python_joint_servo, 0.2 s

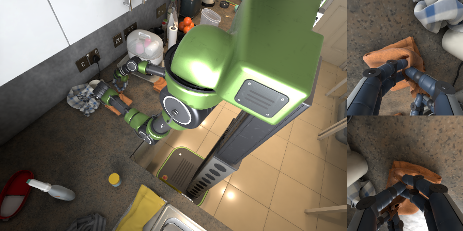R joints -16 18 74 20 -44 162, 647 -13 1003, 11 17 -98, -87 -46 -18, 0, tips 0 -7 144, 12 4 146, -12 -4 144. L joints -7 15 78 26 -49 153, 645 89 1003, 11 -18 -98, 88 -45 18, 0, tips 0 9 143, 12 -3 146, -12 -4 146. Torso joints 838. Base. Camera 3 482 1903, 23 -49 -84, -84 -54 9
right.servo_j([-0.277, 0.319, 1.284, 0.343, -0.770, 2.823])
right.gripper.move(0.000)
right.move_thumb(0.000, -0.007, 0.144)
right.move_index(0.012, 0.004, 0.146)
right.move_middle(-0.012, -0.004, 0.144)
left.servo_j([-0.128, 0.267, 1.362, 0.462, -0.852, 2.664])
left.gripper.move(0.000)
left.move_thumb(0.000, 0.009, 0.143)
left.move_index(0.012, -0.003, 0.146)
left.move_middle(-0.012, -0.004, 0.146)
torso.move(0.838)
base.move(0.000, 0.000, 0.000)

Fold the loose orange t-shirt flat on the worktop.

right.servo_j([-0.284, 0.256, 1.458, 0.349, -0.890, 2.809])
right.move_thumb(0.000, 0.017, 0.128)
right.move_index(0.012, -0.018, 0.134)
right.move_middle(-0.012, -0.021, 0.134)
left.servo_j([-0.127, 0.211, 1.523, 0.459, -0.962, 2.668])
left.move_thumb(0.000, -0.017, 0.129)
left.move_index(0.012, 0.018, 0.134)
left.move_middle(-0.012, 0.018, 0.134)
